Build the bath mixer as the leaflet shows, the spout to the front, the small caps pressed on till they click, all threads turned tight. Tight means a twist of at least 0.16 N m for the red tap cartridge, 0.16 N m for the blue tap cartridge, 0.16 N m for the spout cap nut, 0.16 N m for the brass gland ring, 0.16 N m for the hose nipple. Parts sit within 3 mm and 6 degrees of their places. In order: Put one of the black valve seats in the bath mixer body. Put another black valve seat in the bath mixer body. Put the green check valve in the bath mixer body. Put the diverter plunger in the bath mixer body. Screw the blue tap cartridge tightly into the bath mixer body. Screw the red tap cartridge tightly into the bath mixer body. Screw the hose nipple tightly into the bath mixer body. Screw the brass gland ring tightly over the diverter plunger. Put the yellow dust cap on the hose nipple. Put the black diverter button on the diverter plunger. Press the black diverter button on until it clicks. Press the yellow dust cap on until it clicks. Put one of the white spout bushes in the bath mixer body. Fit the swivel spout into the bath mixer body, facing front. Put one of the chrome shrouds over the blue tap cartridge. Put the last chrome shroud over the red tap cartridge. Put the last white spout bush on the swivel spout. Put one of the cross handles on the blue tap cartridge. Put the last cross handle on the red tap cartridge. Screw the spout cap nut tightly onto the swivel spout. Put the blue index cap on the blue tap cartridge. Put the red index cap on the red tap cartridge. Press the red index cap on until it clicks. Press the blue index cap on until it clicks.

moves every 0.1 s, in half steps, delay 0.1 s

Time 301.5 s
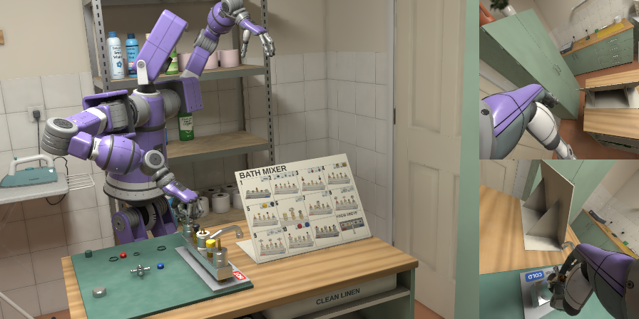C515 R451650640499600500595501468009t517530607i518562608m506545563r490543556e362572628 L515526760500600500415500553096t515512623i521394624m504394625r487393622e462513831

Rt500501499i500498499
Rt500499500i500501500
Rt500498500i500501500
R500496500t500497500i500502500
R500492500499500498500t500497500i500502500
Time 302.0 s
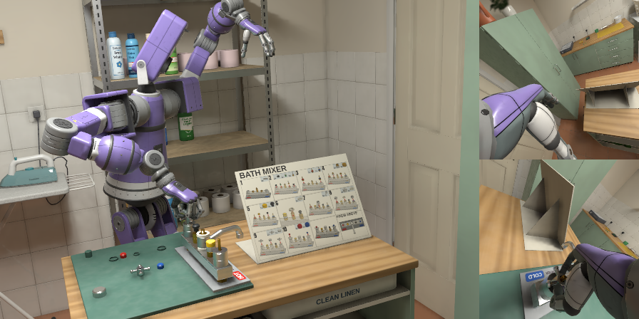C515 R451650641499600500595501468011t517528607i518564608m506545563r490543556e361572628 L515526760500600500415500553096t515512623i521394624m504394625r487393622e462513831

R500482500t499495500i499506499m500500502r500499502
R500472500i499506500m500499506r500499505
R500458500i499505500r500499505
R500448500i500502500m500500506r500499505
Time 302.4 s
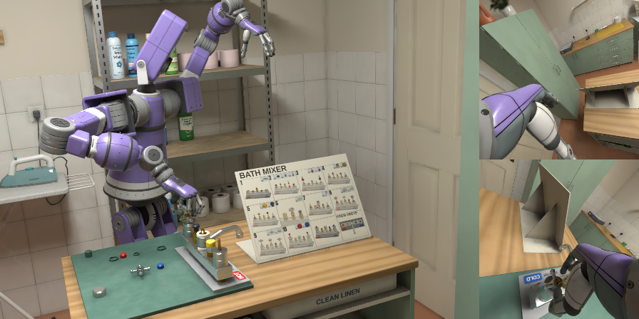C515 R451645641500600500595500467018t516523607i517570608m506544566r490542559e360571628 L515526760500600500415500553096t515512623i521394624m504394625r487393622e462513831

R500458500m500500506r500499505
R500470500m500500505r500499504
R500486500r500499503
R500494500t501500499
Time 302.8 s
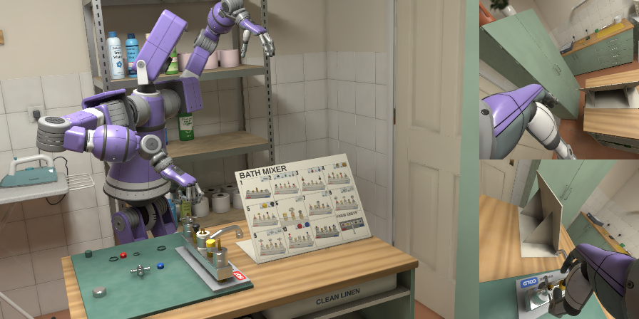C515 R451636641500600500595500468019t516523607i517571608m506544573r490541565e357570629 L515526760500600500415500553096t515512623i521394624m504394625r487393622e462513831

Rm500500501
hold
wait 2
Re498508501
hold
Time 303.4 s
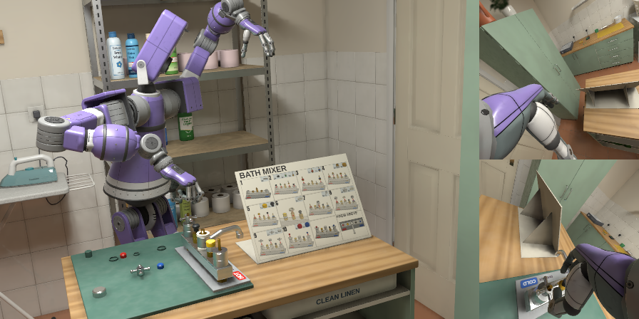C515 R451636641500600500595500468019t517523606i517571608m506544574r490540566e357570629 L515526760500600500415500553096t515512623i521394624m504394625r487393622e462513831

Re497514502
hold
Re497516502
hold
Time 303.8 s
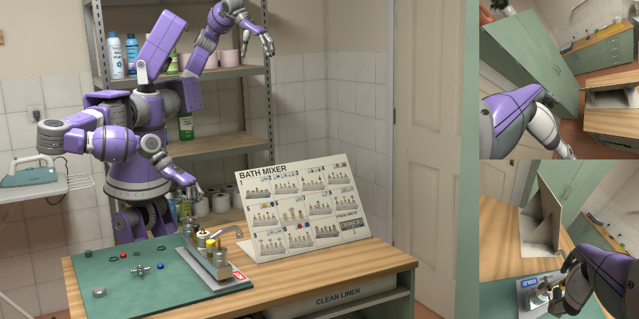C515 R451636641500600500595500468019t517523606i517571608m506544574r490540566e356572630 L515526760500600500415500553096t515512623i521394624m504394625r487393622e462513831

Re497516502
hold
Re497514502
hold
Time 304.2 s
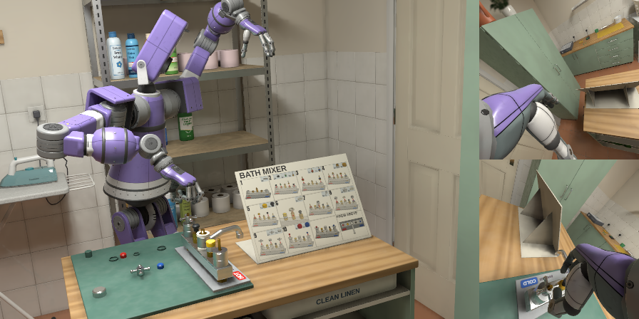C515 R451636641500600500595500468019t517523606i517571608m506544574r490540566e355575630 L515526760500600500415500553096t515512623i521394624m504394625r487393622e462513831

Re498520504
hold
Re498520504
hold
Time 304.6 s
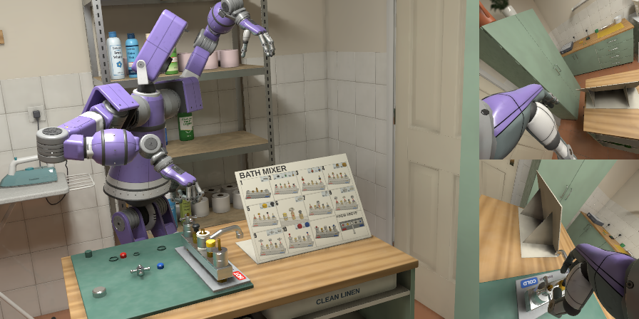C515 R451636641500600500595500468019t517523606i517571608m506544574r490540566e355578631 L515526760500600500415500553096t515512623i521394624m504394625r487393622e462513831

Re496524505
Re497530507
Re498534508
Re496536509
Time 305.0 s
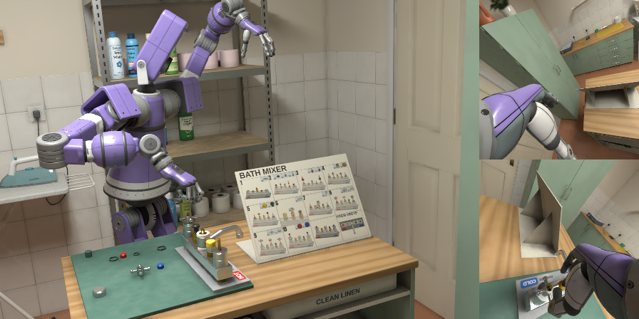C515 R451636641500600500595500468019t517523606i517571608m506544574r490540566e354584632 L515526760500600500415500553096t515512623i521394624m504394625r487393622e462513831

Re500542512
Re502552515
Re505562520
Re509570525
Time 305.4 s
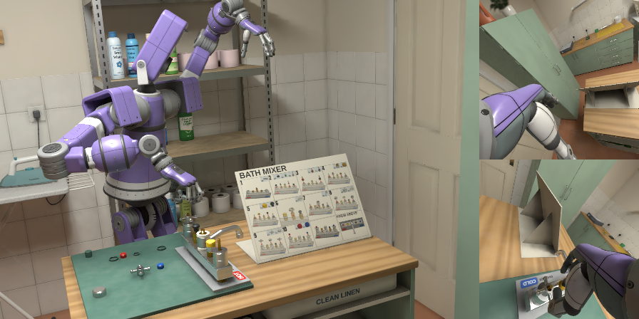C515 R451636641500600500595500468019t517523606i517571608m506544574r490540566e354593634 L515526760500600500415500553096t515512623i521394624m504394625r487393622e462513831

Re513578532
Re519580538
Re526580543
Re522556531
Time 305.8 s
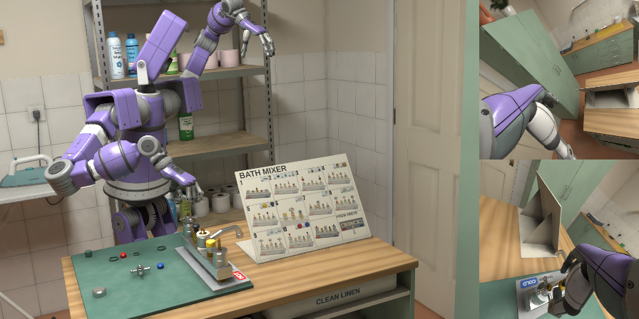C515 R451636641501600500595500468019t517523606i517571608m506544574r490540566e356610641 L515526760500600500415500553096t515512623i521394624m504394625r487393622e462513831

hold
hold
hold
R488512488500502500500
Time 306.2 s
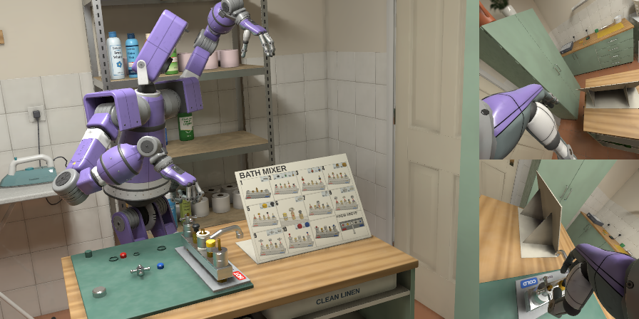C515 R451636641500600500595500468019t517523606i517571608m506544574r490540566e359617645 L515526760500600500415500553096t515512623i521394624m504394625r487393622e462513831

R476524472500504500500
R462536458500506500500
R451546448500508500500
R443556439498510501500
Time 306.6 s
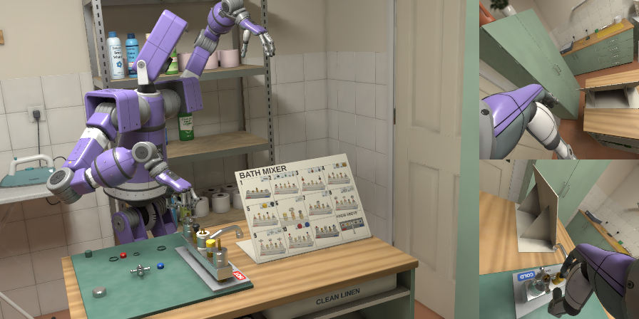C515 R446641635500600500594500465019t517523606i517571608m506544574r490540566e352616647 L515526760500600500415500553096t515512623i521394624m504394625r487393622e462513831

R435562429498510501500
R433564426500510500500
R434564428500512500500
R436562431498512501500
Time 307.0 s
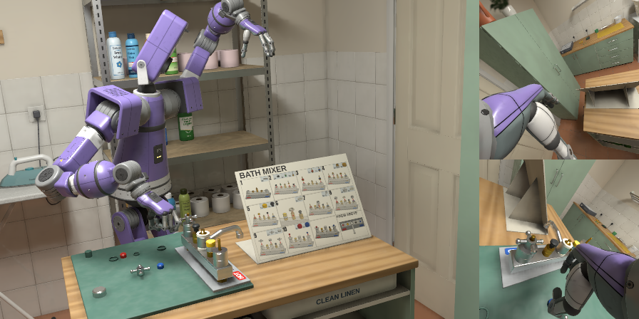C515 R433654621500600500591500458019t517523606i517571608m506544574r490540566e341615655 L515526760500600500415500553096t515512623i521394624m504394625r487393622e462513831

R440558436498510501500
R454544448498508501500
R465532463500506500500
R480518479
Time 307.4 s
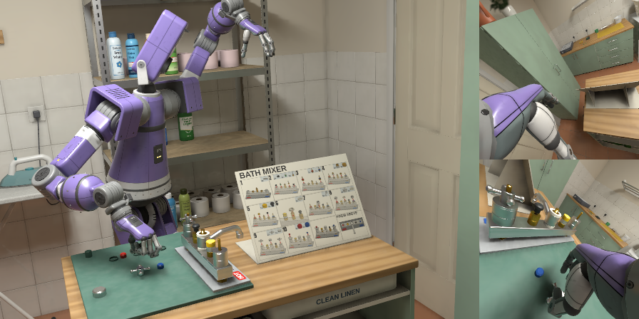C515 R420666607500600500587500451019t517523606i517571608m506544574r490540566e337616659 L515526760500600500415500553096t515512623i521394624m504394625r487393622e462513831

R491510489498502501500
R496506493
hold
hold
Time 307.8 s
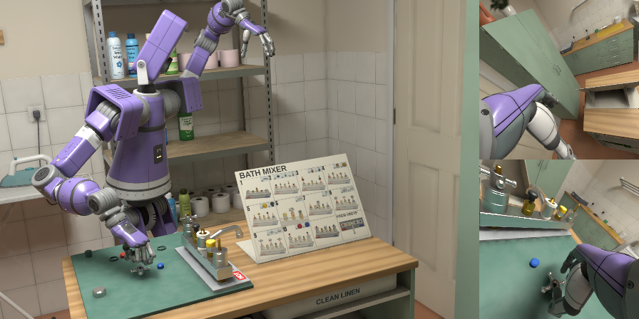C515 R417669603500600500587500450019t517523606i517571608m506544574r490540566e336616659 L515526760500600500415500553096t515512623i521394624m504394625r487393622e462513831

hold
hold
R498518501
R498534501
R497532499e509518511
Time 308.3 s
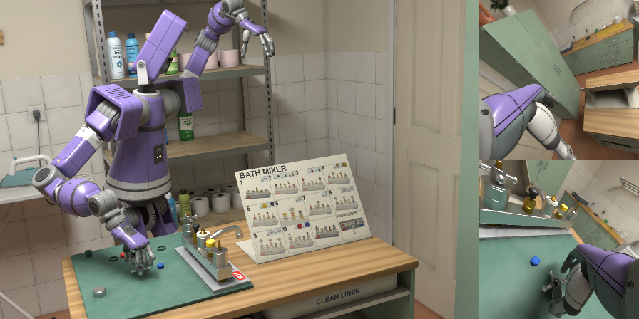C515 R416672604500600500587500450019t517523606i517571608m506544574r490540566e337616659 L515526760500600500415500553096t515512623i521394624m504394625r487393622e462513831

R499520498t500502500i500497500e507512507
R500510500502500499500t500505500i500495500
R500504500
Ri500495500
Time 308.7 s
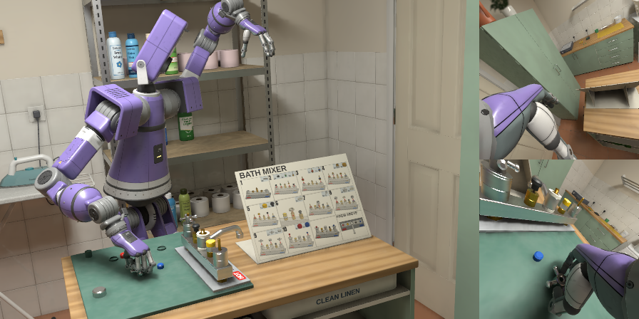C515 R416675604500600500587500450015t517526606i517568608m506544574r490540566e338618661 L515526760500600500415500553096t515512623i521394624m504394625r487393622e462513831

Rt500502500i500495500
Ri500495500
Rt501502500i501495500
Rt500499500i500499499
Rt500502499i500497498m500500498r500500499
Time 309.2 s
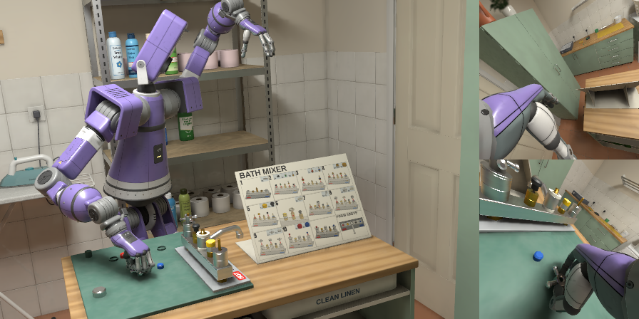C515 R416676603500600500587500450010t517528606i518562608m506544574r490540566e338618661 L515526760500600500415500553096t515512623i521394624m504394625r487393622e462513831

Rt500505498i501495497m500500497r500500497
Rm500500497
Rt500506498i501493498m500500497r500500497
Ri501493497m500500497r500500497
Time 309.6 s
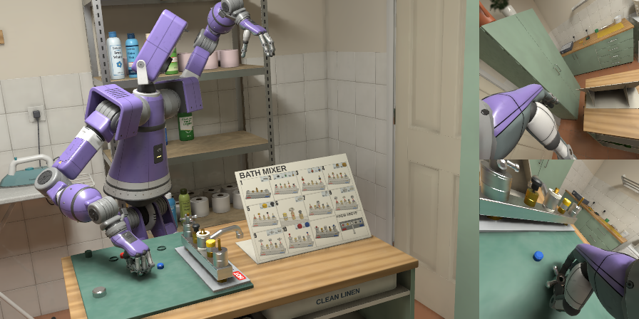C515 R416676603500600500587500450008t517530606i518562608m506544572r490540563e338618661 L515526760500600500415500553096t515512623i521394624m504394625r487393622e462513831

Rm500500497
R503494501t500503499i501495498m500500497r500500497
R504486500t500501499i501496499m500500497r500501497
R512472497r500501498
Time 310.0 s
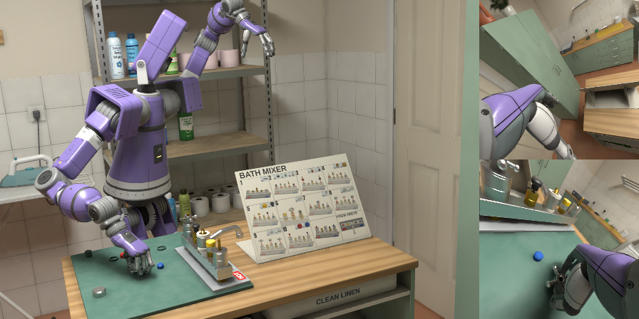C515 R416675604500600500587500450008t517530607i518562608m506544568r490540560e338618661 L515526760500600500415500553096t515512623i521394624m504394625r487393622e462513831

R523460495499498498500i501496498r500502499
R538444493t500502499r500501500
R550434493500496500500i500495497
R559424492500494500500t500503498i500494497m500501499
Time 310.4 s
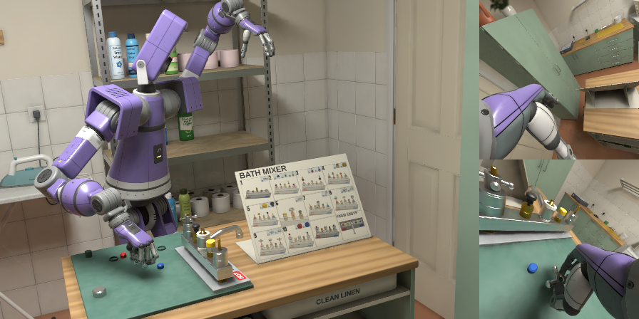C515 R421667602501600500587499451008t517530606i518562609m506544566r490542558e340616657 L515526760500600500415500553096t515512623i521394624m504394625r487393622e462513831

R563420492500494500500t500504498i501493497m500501498r500501499
R562422490500496500500t500505498r500501498
R558428490500496500500t500505497i501492496m500500498
R547440492502496499500
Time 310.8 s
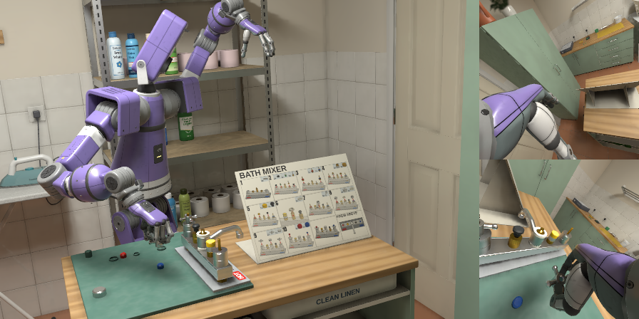C515 R435650600500600500589500454008t518530607i518562608m506545564r490543557e348611646 L515526760500600500415500553096t515512623i521394624m504394625r487393622e462513831

R534454493
R523470495500498500500m500501499
R515482498
R509492499
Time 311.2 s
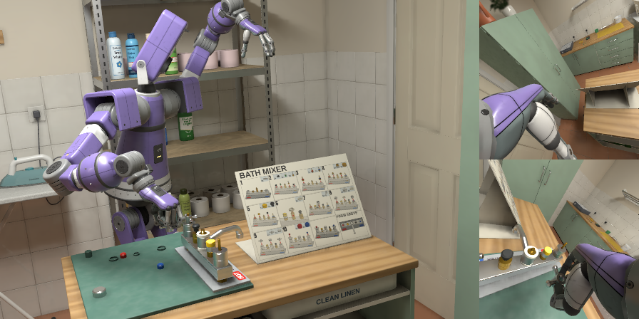C515 R443639599500600500590500456008t518530606i518562608m506545563r490543556e355607640 L515526760500600500415500553096t515512623i521394624m504394625r487393622e462513831

R503496501
R500498500
hold
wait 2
B499498500
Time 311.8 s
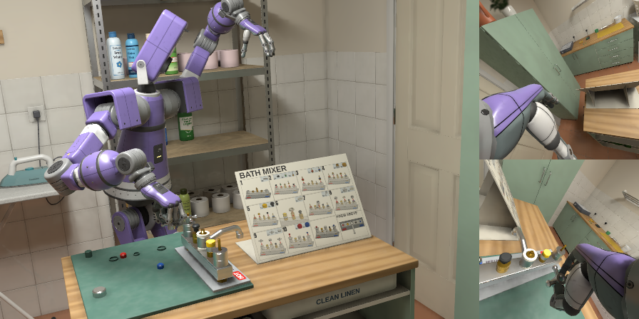C515 R444638599500600500590500456009t518530606i518562608m506545563r490543556e356606639 L515526760500600500415500553096t515512623i521394624m504394625r487393622e462513831

B494491500
B489483499
B485476499
B483475499
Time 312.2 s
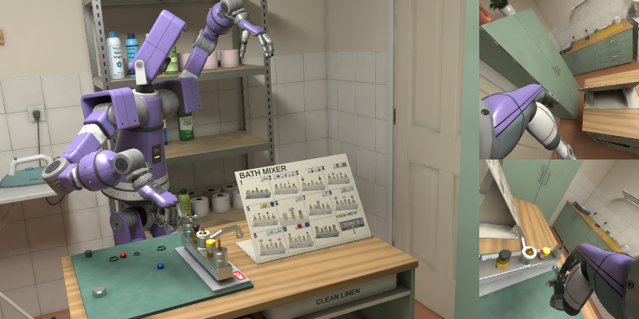C515 R441638597500600500590500456009t518530606i518562608m506545563r490543556e352606637 L512527758499600500415500553096t515512623i521394624m504394625r487393622e458513829

B484477499
B489483499
Rt500502499i501495498 B495492500
Rt500501499i501496498m500499502r500500501
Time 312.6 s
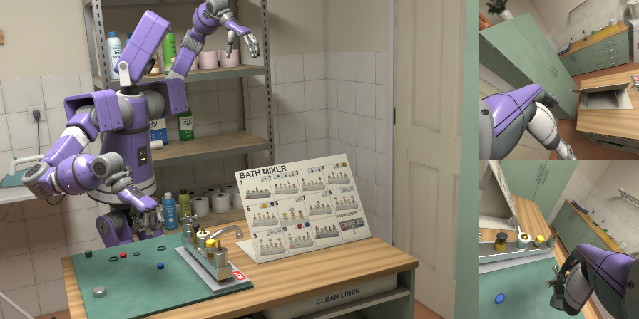C515 R428638592500600500590500456009t518530606i518562608m506545563r490543556e341606633 L499526752500600500415500553096t515512623i521394624m504394625r487393622e448513824

R507500503m500499503r500499502
hold
Rm500500502r500499502
hold
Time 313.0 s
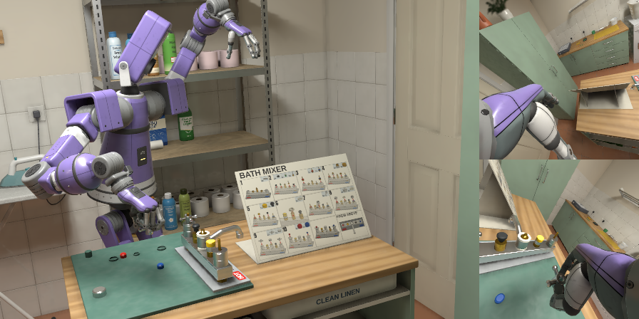C515 R429638592500600500590500456008t518530606i518563608m506544565r490542558e341607633 L501526753500600500415500553096t515512623i521394624m504394625r487393622e447513823

hold
hold
R518500498500498500500
R536500494
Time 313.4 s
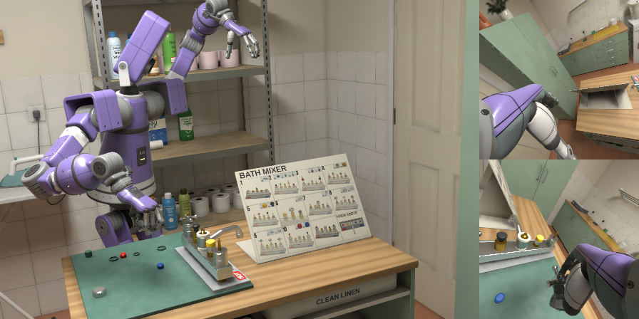C515 R428638592500600500590500456009t518530606i518563608m506545566r490542559e341607633 L500526752500600500415500553096t515512623i521394624m504394625r487393622e447513823

R556502489500496500500
R574504487500494500500
R587502484500492500500i501495498m500499501
R597502485500492500500t500502499i501494498m500499500
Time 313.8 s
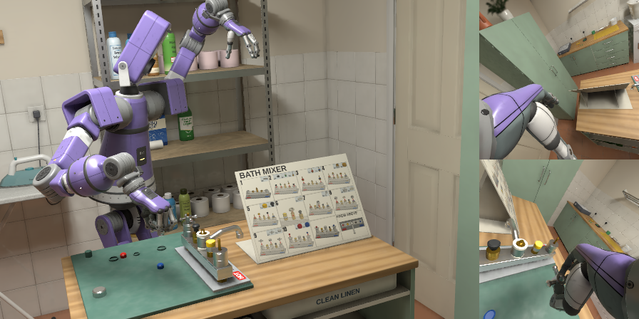C515 R440639590500600500591500459009t518530606i518563608m506545566r490542559e353609630 L500526752500600500415500553096t515512623i521394624m504394625r487393622e447513823

R599502486500492500500t500503498i501494497m500500499r500500499
R597502485499492498500i501493497m500501498r500501498
R594502484497492499500t500504498m500501498
R588502486497494499500t500505497i501492496m500501498r500501498
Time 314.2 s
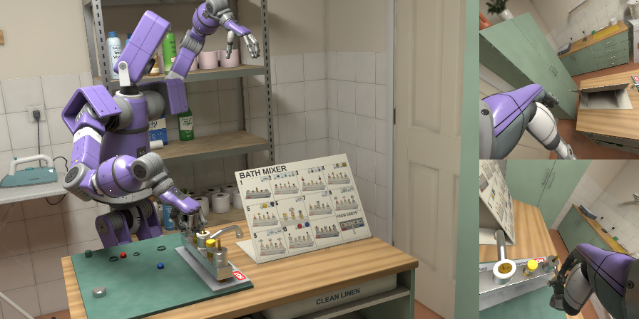C515 R461639586500600501594501465008t518530606i518562608m506544565r490542558e377608629 L500526752500600500415500553096t515512623i521394624m504394625r487393622e447513823

R571502489499494498500m500500498
R549502491t500505498
R529502494
R515500498
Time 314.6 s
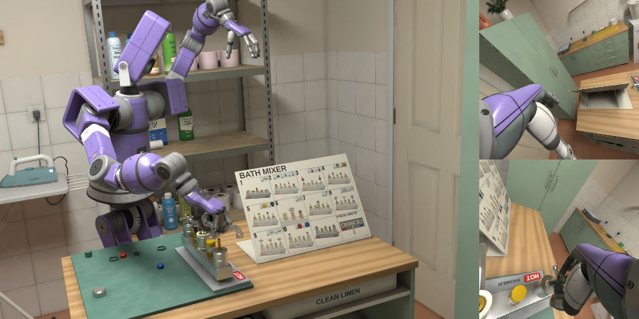C515 R477640583499600500595501469008t518530606i518562608m506545563r490543556e394603631 L500526752500600500415500553096t515512623i521394624m504394625r487393622e447513823

R506500499500498500500t499504498i501493497
R503500498t499502499i501495498
R502500499500500500500t500501499i501496498m500500502r500500501
Rt500501499r500499502
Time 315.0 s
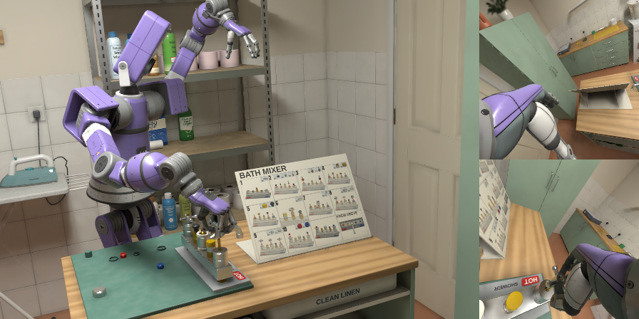C515 R479640583500600500595501470008t517530607i518562608m506545563r490543556e397601632 L500526752500600500415500553096t515512623i521394624m504394625r487393622e447513823

Ri501495498m500499503
Rr500499502
hold
hold
R498506501500506500500
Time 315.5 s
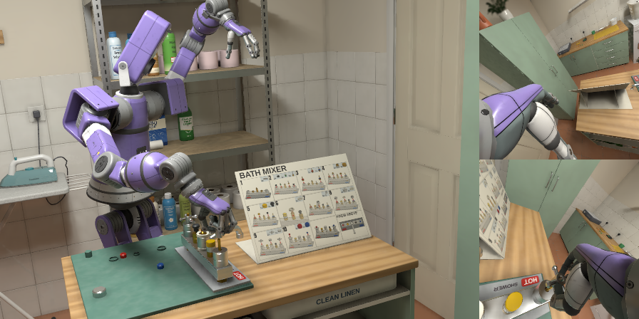C515 R479640583500600500595500470008t517530607i518562609m506544566r490542559e397601632 L500526752500600500415500553096t515512623i521394624m504394625r487393622e447513823

R497510499499510498500
R497510499499510498500
R499508498500506500500
R500506500
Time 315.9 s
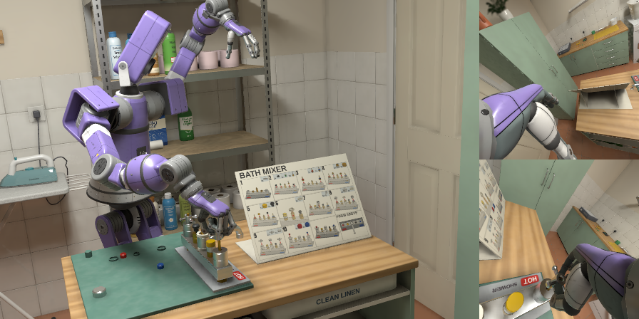C515 R479641583500600500593500464008t517530607i518562609m506544566r490542559e396603632 L500526752500600500415500553096t515512623i521394624m504394625r487393622e447513823

hold
R500502500
hold
hold
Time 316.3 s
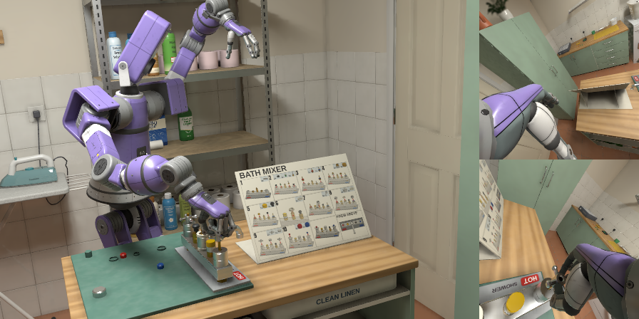C515 R479642583500600500593500464008t517530607i518562609m506544566r490542559e396603632 L500526752500600500415500553096t515512623i521394624m504394625r487393622e447513823

hold
R500506500
R500514500
R498524501
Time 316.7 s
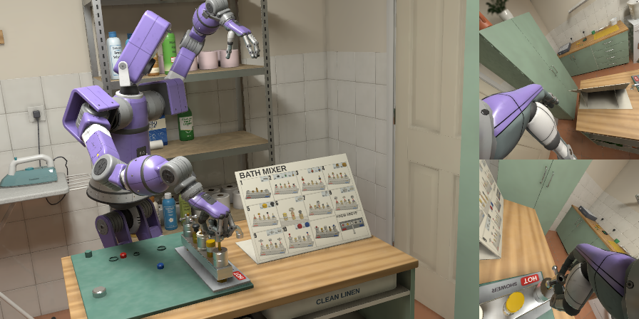C515 R479643583500600500593500464008t517530607i518562609m506544566r490542559e396603632 L500526752500600500415500553096t515512623i521394624m504394625r487393622e447513823

R500528500
R500526500
R500518500m500500501
hold
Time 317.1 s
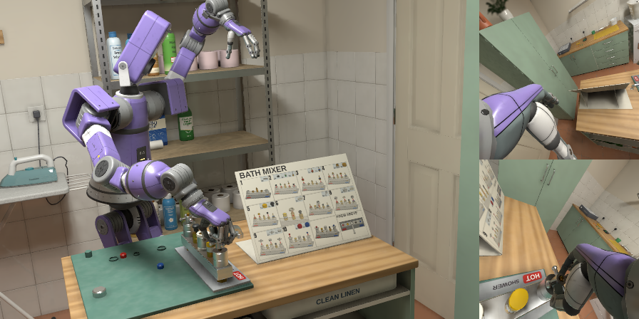C515 R479648583500600500593500464008t517530607i518562609m506544566r490542559e397605633 L500526752500600500415500553096t515512623i521394624m504394625r487393622e447513823

R500502500
hold
hold
Rt500501499i500498499
Rt500501500i500499500
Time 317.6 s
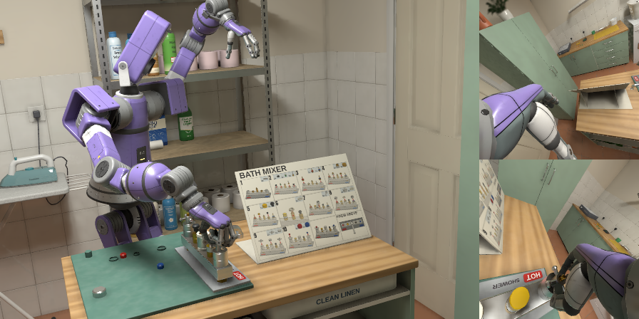C515 R479649583500600500593500464008t517530607i518562609m506544567r490542559e397605633 L500526752500600500415500553096t515512623i521394624m504394625r487393622e447513823

Rt500499500i500501500
Rt500498500i500501500
R500498500t500497500i500502499
R500492500t500496500i500503499
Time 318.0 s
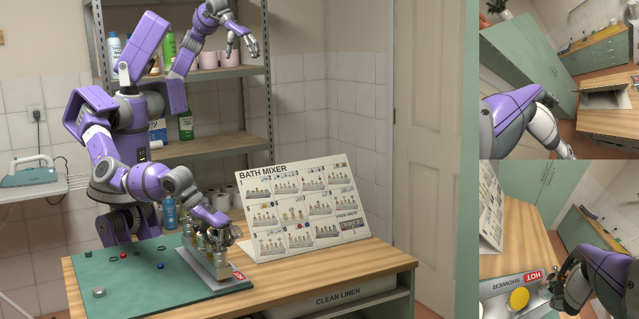C515 R479649583500600500593500464010t517529607i518564609m506544567r490542559e397605633 L500526752500600500415500553096t515512623i521394624m504394625r487393622e447513823

R500482500t499493501i499508499m500500503r500499503
R499472498t499496500i499506500m500500505r500499505
R499462498m500500505r500499505
R500452500t500500499m500500504r500499504
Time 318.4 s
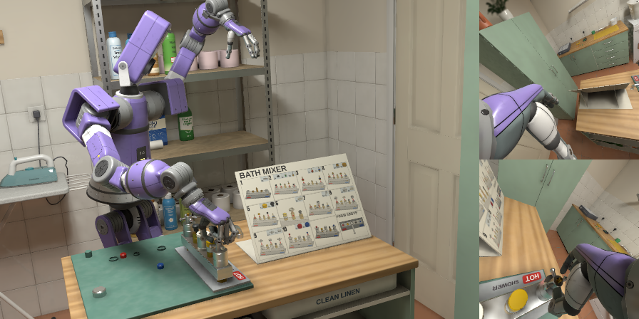C515 R479646583500600500593500464020t517523607i517571608m506544570r490541562e396604633 L500526752500600500415500553096t515512623i521394624m504394625r487393622e447513823

R501450502
R501454502m500500502
R500466500
R500478500
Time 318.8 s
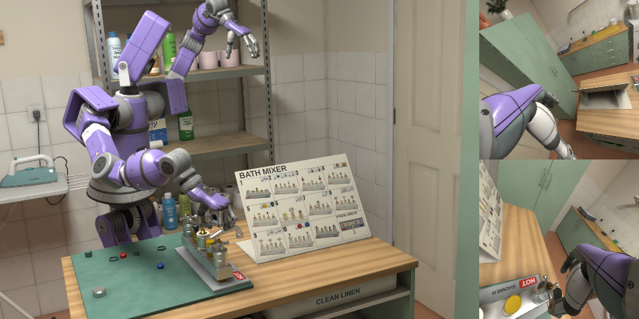C515 R479635583500600500593500464020t517523606i517571608m506544574r490540565e396601631 L500526752500600500415500553096t515512623i521394624m504394625r487393622e447513823

R500490500
hold
hold
hold
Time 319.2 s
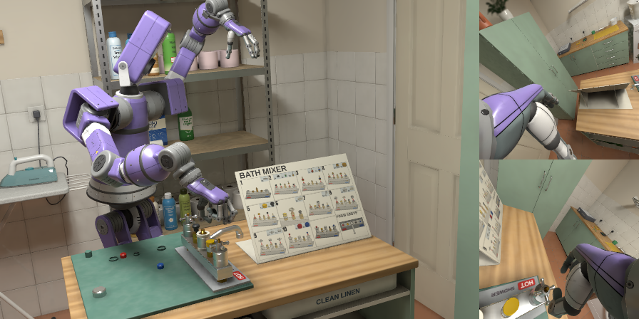C515 R479632583500600500593500464020t517523606i517571608m506544574r490540566e397600631 L500526752500600500415500553096t515512623i521394624m504394625r487393622e447513823

Rt500500501i500501502m500500501
Rt501495508i500508510m499501511
Rt502483516i501521516m498513533
Rt499471516i505529513m499543547
Rt500472509i507524506m501558538
Rt498481501m502548518
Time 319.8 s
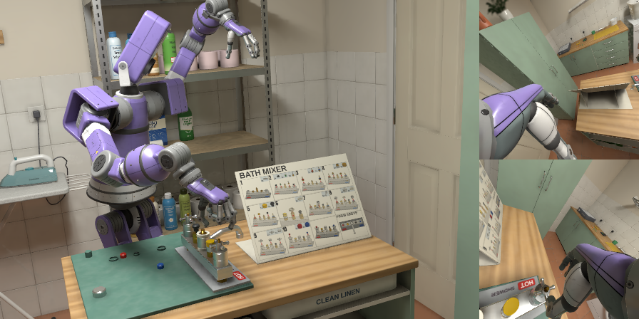C515 R479632583500600500593500464052t518507622i518592624m505556608r490540566e397600631 L500526752500600500415500553096t515512623i521394624m504394625r487393622e447513823

Rt498492498i503504499m502527502
hold
hold
R480506498500506500500t500506501i500497501m500498500
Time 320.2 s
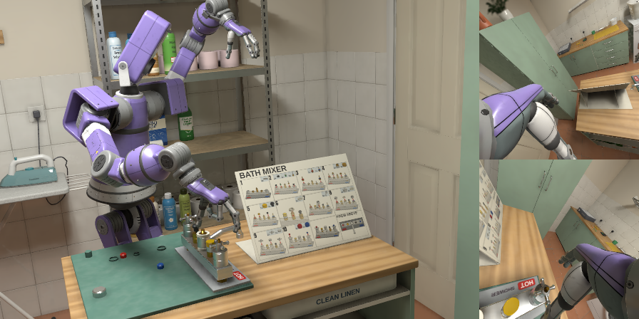C515 R479632583500600500593500464096t515488623i523605624m507605625r490540566e397600631 L500526752500600500415500553096t515512623i521394624m504394625r487393622e447513823

R456516497500512500500t500512501i500489501m500492500
R430526494500516500500t500516501i500484501m500487500
R413532492500522500500t500513500i500487500m500488500
R399540492500526500500t500513500i500489500m500488500
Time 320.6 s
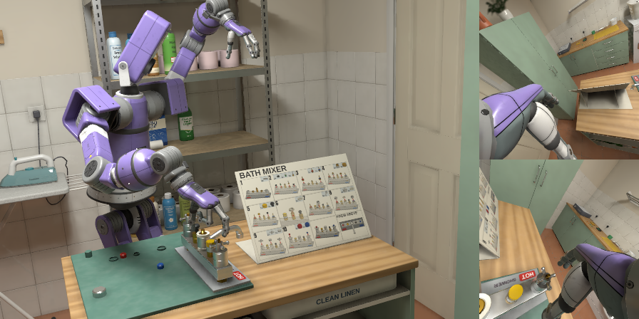C515 R470636582500600500590500456082t515499624i523594625m507598625r490540566e387605630 L500526752500600500415500553096t515512623i521394624m504394625r487393622e447513823

R388544489500528500500t500512500i500488500m500488500
R385544489502528499500t500508500i500494500m500488500
R384544491502528499500t500505500i500495500m500495500
R384544491501528502500i500497500m500495500
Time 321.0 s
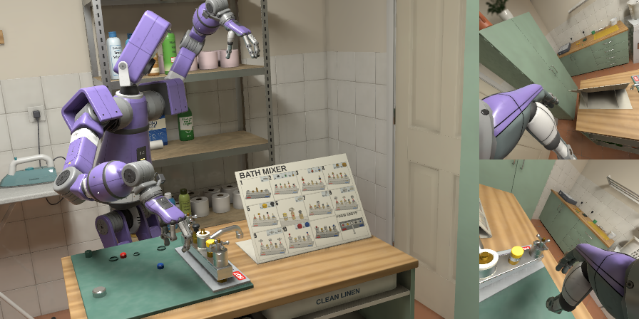C515 R446645580501600500579499439053t515514624i523581625m507583625r490540566e363612631 L500526752500600500415500553096t515512623i521394624m504394625r487393622e447513823

R382546491501530502500t500502500i500498500m500499500
R383546490501530502500t500506500i500496500m500496500r500501498
R382546491501530502500t499500500i500499500m500499500r500500501
R389542491501528502500t500504500i500497500m500497500r500501500
